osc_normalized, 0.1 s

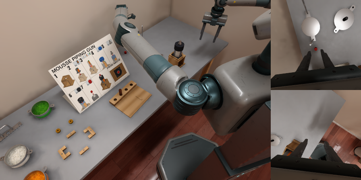R 573 -195 177, 0 0 -100, -64 -77 0, 74. L 814 315 80, -1 0 -100, -91 -42 1, 44. Base. Camera -221 516 888, 59 -15 -79, -29 -96 -3

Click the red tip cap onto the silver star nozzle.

[0.000, 0.000, 0.000, 0.000, 0.000, 0.000, -0.15, -0.001, 0.000, -0.033, 0.000, 0.000, 0.000, 0.32, 0.000, 0.000, 0.000]
